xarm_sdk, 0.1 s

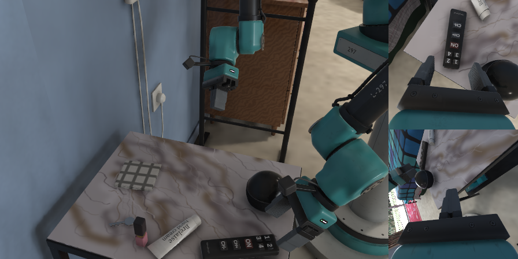R 651 -161 115, 46 61 -64, 22 -78 -58, 0. L 734 217 66, 60 -24 -76, -38 -92 -1, 74. Camera 1120 555 669, -39 -70 -60, -88 48 0
right.set_servo_cartesian([651.1, -161.2, 114.7, -137.6, -29.9, -8.4])
right.set_gripper_position(0)
left.set_servo_cartesian([733.6, 217.1, 66.3, -179.5, -40.3, -22.9])
left.set_gripper_position(665)

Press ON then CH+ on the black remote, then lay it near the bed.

right.set_gripper_position(3)
left.set_servo_cartesian([704.5, 228.6, 101.3, -179.6, -40.3, -22.9])
